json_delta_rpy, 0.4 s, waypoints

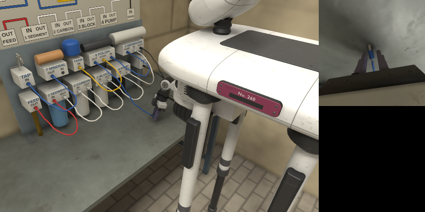R 610 -211 28, 17 24 -96, -82 58 0, 28. Base. Camera -154 637 855, 54 -63 -55, -74 -67 3

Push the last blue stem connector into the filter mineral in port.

{"arm": {"position": {"x": 0.2, "y": -0.2, "z": -0.3}, "grip": 0.00}, "base": {"forward": -0.1, "left": 0.0, "turn_left": 0.0}}
